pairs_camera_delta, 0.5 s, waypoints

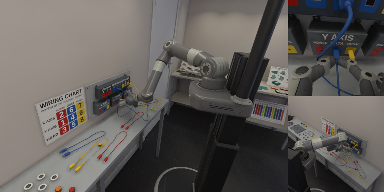R -188 52 1258, -76 20 62, 53 -37 77, 2, tips 0 -13 175, 30 118 163, 0 13 177, -30 115 165. Base. Camera 1523, 6 -91 -41

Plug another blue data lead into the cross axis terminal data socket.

position x=+0 y=-1 z=-1 rotation rx=+0.5 ry=-0.4 rz=+0.6 grip=-2 thumb thumb_x=+0 thumb_y=+3 thumb_z=-1 index index_x=+0 index_y=+0 index_z=+0 middle middle_x=+0 middle_y=-10 middle_z=-2 ring ring_x=+0 ring_y=+5 ring_z=-4 | base forward=+1 left=+0 turn_left=+0.0
